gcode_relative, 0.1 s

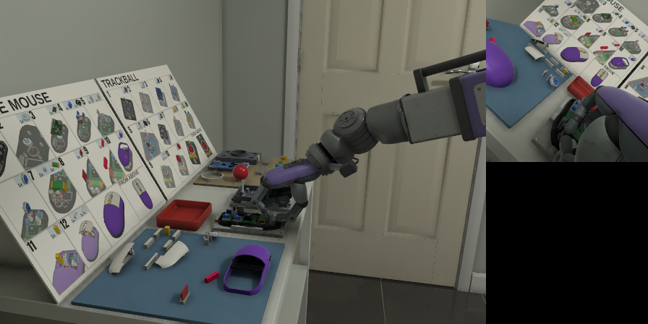R 677 19 17, 16 12 -98, 88 43 19, 0, tips 18 37 104, 20 57 104, 7 32 69, -8 28 65, -17 31 57. Base. Camera 338 726 371, 48 -83 -29, -87 -50 1

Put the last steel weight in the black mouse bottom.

G91 G1 X-0.3 Y-0.1 Z-0.5 A-0.5 B0.9 C0.0 S0.0
